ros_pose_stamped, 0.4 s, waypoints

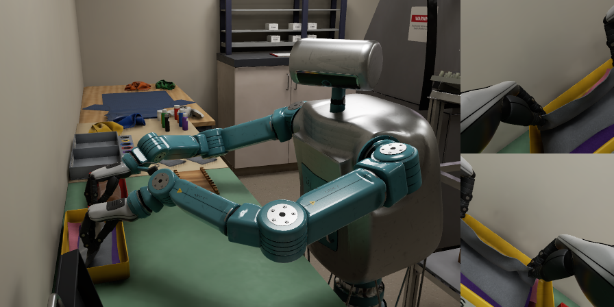R 736 -159 78, 37 17 -91, 93 -1 37, 0, tips 15 43 125, 25 49 125, 4 48 126. L 742 47 79, 37 -18 -91, -93 1 -38, 0, tips 12 -42 126, 21 -49 125, 4 -49 126. Base. Camera 701 1020 589, -27 -91 -31, -96 28 0
right_pose: {position: {x: 0.7364, y: -0.1590, z: 0.0783}, orientation: {x: 0.682, y: 0.701, z: 0.193, w: 0.075}}
right_gripper: {position: 0.0000}
right_thumb: {thumb_x: 0.0148, thumb_y: 0.0426, thumb_z: 0.1252}
right_index: {index_x: 0.0248, index_y: 0.0491, index_z: 0.1254}
right_middle: {middle_x: 0.0037, middle_y: 0.0477, middle_z: 0.1258}
left_pose: {position: {x: 0.7423, y: 0.0471, z: 0.0792}, orientation: {x: -0.676, y: 0.706, z: -0.198, w: 0.074}}
left_gripper: {position: 0.0000}
left_thumb: {thumb_x: 0.0119, thumb_y: -0.0416, thumb_z: 0.1256}
left_index: {index_x: 0.0213, index_y: -0.0491, index_z: 0.1253}
left_middle: {middle_x: 0.0042, middle_y: -0.0489, middle_z: 0.1260}
base: {forward: 0.0000, left: 0.0000, turn_left: 0.000}

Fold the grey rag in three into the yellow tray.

right_pose: {position: {x: 0.7243, y: -0.1586, z: 0.0645}, orientation: {x: 0.681, y: 0.703, z: 0.192, w: 0.074}}
right_thumb: {thumb_x: 0.0172, thumb_y: 0.0643, thumb_z: 0.1160}
right_index: {index_x: 0.0196, index_y: 0.0359, index_z: 0.1198}
right_middle: {middle_x: 0.0046, middle_y: 0.0394, middle_z: 0.1211}
left_pose: {position: {x: 0.7299, y: 0.0476, z: 0.0650}, orientation: {x: -0.676, y: 0.707, z: -0.197, w: 0.074}}
left_thumb: {thumb_x: 0.0178, thumb_y: -0.0676, thumb_z: 0.1162}
left_index: {index_x: 0.0190, index_y: -0.0356, index_z: 0.1190}
left_middle: {middle_x: 0.0048, middle_y: -0.0405, middle_z: 0.1219}
base: {forward: 0.0000, left: 0.0002, turn_left: 0.000}
